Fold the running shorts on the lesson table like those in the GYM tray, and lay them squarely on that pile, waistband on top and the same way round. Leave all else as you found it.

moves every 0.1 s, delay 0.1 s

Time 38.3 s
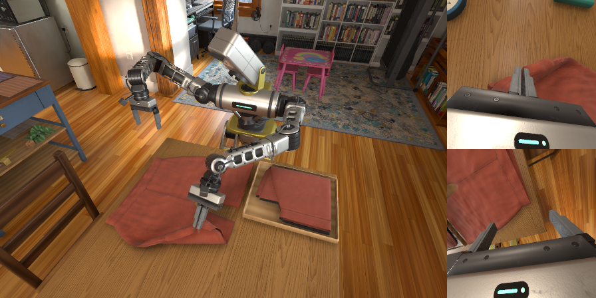C541 R416660469507598483412514546110e413619550 L480680357471577443411500545004e560637422

R472515493490508494500
R473519491491508494500
R474522487491507494500e491533499
R477525483491506494500e491535495
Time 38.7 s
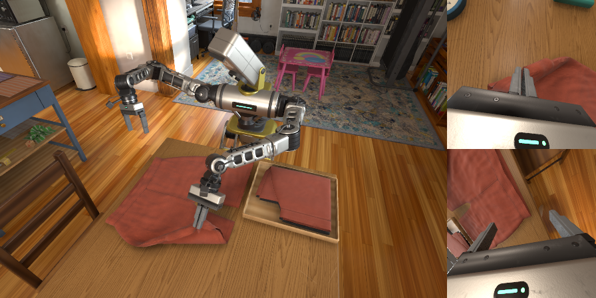C541 R404666466514594468421530553110e410631553 L480680357471577443411500545004e560637422

R482528478492505494500e490535488
R487529473494503495500
R491529467494501496500e492530476
R495528463495500498500e493528472
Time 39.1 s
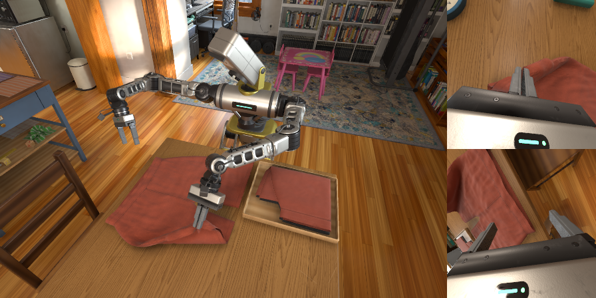C541 R396678457520588457428543554110e406647548 L480681357471577443411500545004e560637422

R500526459496498500500e494519469
R505521455497497502500e495512464
R507516453498496505500e497508461
R509512453498494507500e499504460
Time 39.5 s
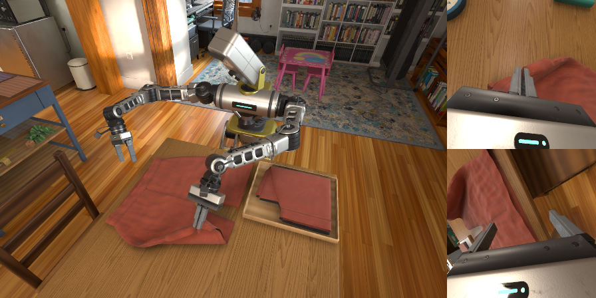C541 R396689439522585452427547550110e404656534 L480681357471577443411500545004e560637422

R510507454498494509500e501499461
R509502455499494510500e503493461
R509498459499494511500e504488464
R507496463500495512500e505483466
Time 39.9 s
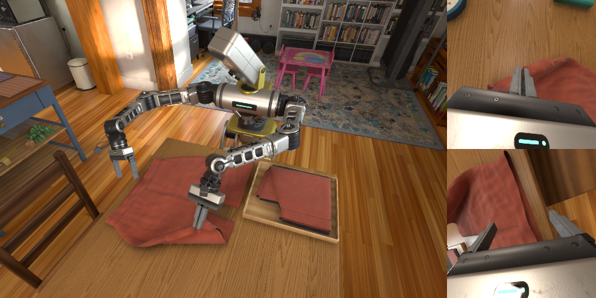C541 R401692419516586452418539542110e404656516 L480680357471577443411500545004e560637422

R505494468500496512500e506483470
R503491472500496512500e507482474 Le500501500
R501490476500497512500e508480478
R499488479500498511500e508482482
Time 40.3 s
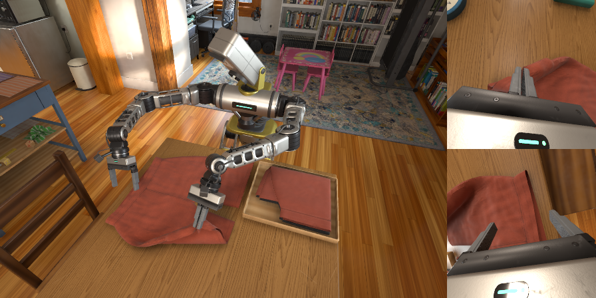C541 R403690405504588452409523535110e407648503 L480680357471577443411500545004e560637422

R497487482500498511500e508483484
R496486485500498510500e508482487
R496487488499499509500e506487490
R496488491499500507500e505489493
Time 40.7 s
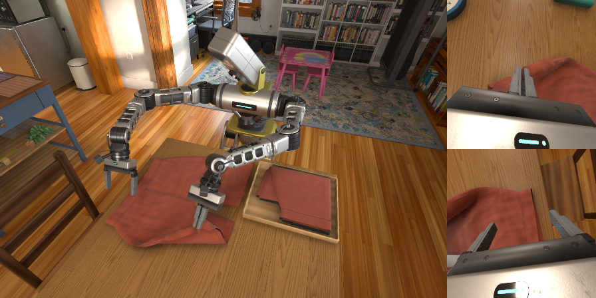C541 R403684397492587452406508532110e411640495 L480681357471577443411500545004e560637422

R496491494500500506500e505490494
R497493496500500504500
R499497498
R500499499
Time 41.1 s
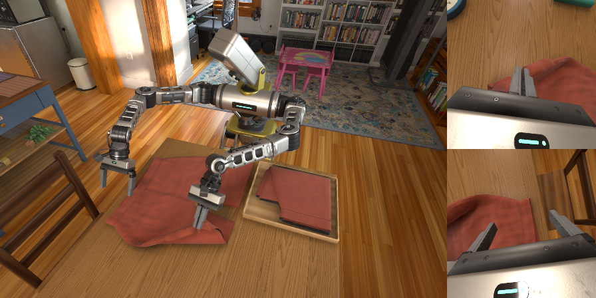C541 R401680394484586451405500532110e413636493 L480681357471577443411500545004e560638422

hold
hold
hold
R497513491500500500488
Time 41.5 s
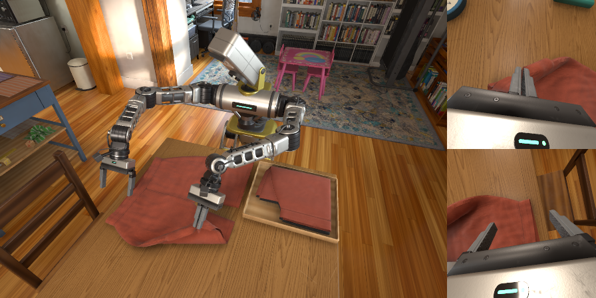C541 R401680394484586451405500532110e413636492 L480680357471577443411500545004e560637422

R494526481500500500476
R494531477
R494527479499500500489
R495524481
